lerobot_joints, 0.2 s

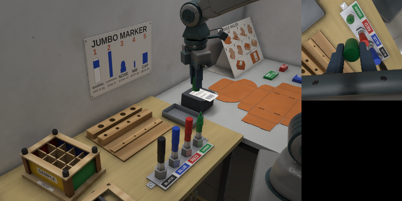R joints 0 2 -18 116 -5 66 121, 401 -130 263, -7 -7 -100, -68 74 0, 24. Torso joints 511. Camera 204 667 652, 36 -79 -49, -91 -41 0
{"j1.pos": -0.1, "j2.pos": 1.5, "j3.pos": -18.3, "j4.pos": 115.9, "j5.pos": -4.9, "j6.pos": 65.6, "j7.pos": 121.5, "grip.pos": 22, "t1.pos": 511.3}

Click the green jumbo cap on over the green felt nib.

{"j1.pos": 2.0, "j2.pos": 3.0, "j3.pos": -19.8, "j4.pos": 122.1, "j5.pos": -5.3, "j6.pos": 57.3, "j7.pos": 113.2, "grip.pos": 0, "t1.pos": 511.3}
